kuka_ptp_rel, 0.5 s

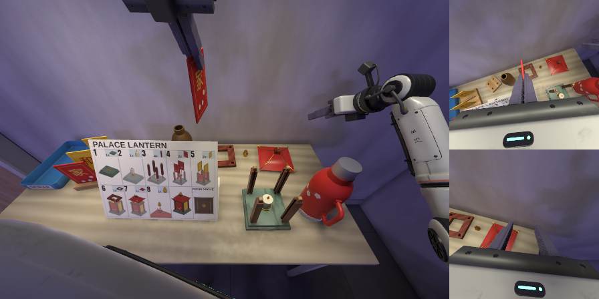R joints 62 19 -29 68 -136 74 -5, 743 -169 264, 64 31 -71, 43 -90 0, 60. L joints 123 43 -79 107 -90 104 70, 484 201 487, 56 7 -82, 12 -99 0, 3. Torso joints 395. Base. Camera 147 25 586, 67 22 -71, 31 -95 0

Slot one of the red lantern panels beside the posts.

R: PTP_REL {A1 0.06, A2 -0.01, A3 0.01, A4 -0.04, A5 0.02, A6 0.04, A7 -0.01}
L: PTP_REL {A1 3.43, A2 -12.86, A3 6.15, A4 -5.13, A5 8.25, A6 -3.71, A7 -7.88}
L: GRIP(0.3)
